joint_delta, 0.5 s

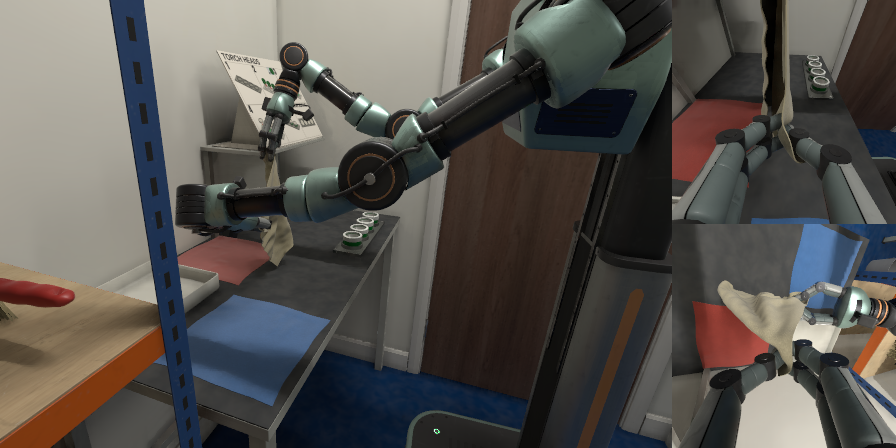R joints 50 -14 73 13 -110 -82, 646 -41 1070, 15 39 -91, -16 92 36, 0, tips 0 -5 144, 12 1 147, -12 0 147. L joints 46 2 34 66 -89 -12, 623 51 921, -3 -90 -43, -100 5 -2, 0, tips 0 2 146, 12 -5 147, -12 -2 146. Torso joints 761. Base. Camera 237 770 1216, 26 -90 -34, -96 -28 3

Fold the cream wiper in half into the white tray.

R525493450485504646500t500527483i500477485m500477486 L532512498446482514500t500470479i500525486m500522487 B500500500
